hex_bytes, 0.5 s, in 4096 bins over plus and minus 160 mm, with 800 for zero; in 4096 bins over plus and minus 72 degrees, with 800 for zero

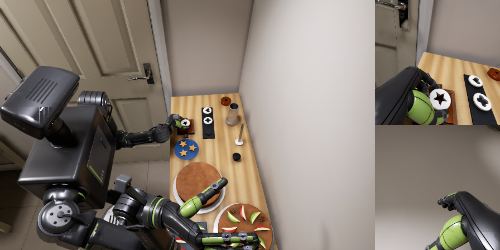R 66 421 138, 93 -17 33, 30 -20 -93, 96, tips 15 -12 123, 21 106 124, 4 106 125, -13 107 122, -28 104 102. L -60 945 762, 68 67 30, 41 0 -91, 27, tips 15 -18 124, 15 -76 125, 6 -45 64, -10 -41 58, -22 -41 52. Base. Camera 992, -4 78 62, 100 5 0

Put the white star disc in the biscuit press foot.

7FE8087FC8008008000008008008008008008008008008008008008008008008007DF805812800800800DEE800800800800800800800800800800800800800800800800800800
